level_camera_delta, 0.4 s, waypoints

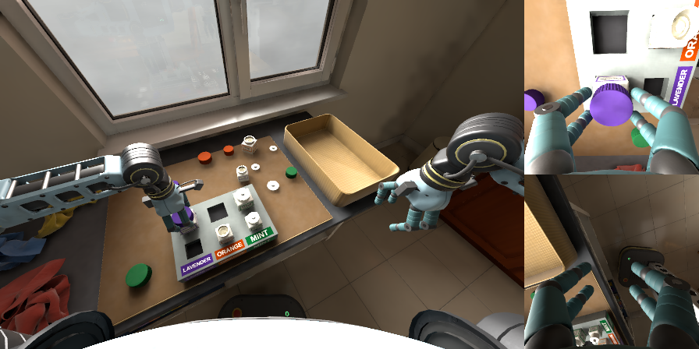R 321 389 197, 0 100 0, 10 0 -100, 52, tips 19 -34 131, 19 34 131, -19 34 131, -19 -34 131. L -236 477 230, 0 100 0, 39 0 -92, 51, tips 19 34 131, 19 -34 131, -19 -34 131, -19 34 131. Base. Head 0 51. Camera 582, 0 78 63, 100 0 0

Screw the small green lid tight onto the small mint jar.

R453518564500419500496t500502500i500498500m500498500r500502500 L490460501501422499501t500500500i500500500m500500500r500500500 B500500500
